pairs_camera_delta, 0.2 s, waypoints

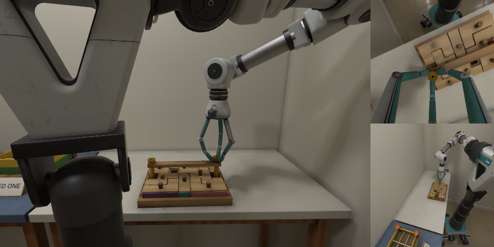R 111 119 636, 2 97 23, -60 -18 78, 21, tips 0 -15 199, 15 9 199, -16 10 199. Base. Camera 382, -1 -97 -24

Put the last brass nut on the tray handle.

position x=+0 y=+1 z=+0 rotation rx=+0.1 ry=+11.2 rz=+2.8 grip=-15 thumb thumb_x=+0 thumb_y=+11 thumb_z=-4 index index_x=-20 index_y=-8 index_z=-7 middle middle_x=+22 middle_y=-13 middle_z=-9 | base forward=+0 left=+0 turn_left=+0.0
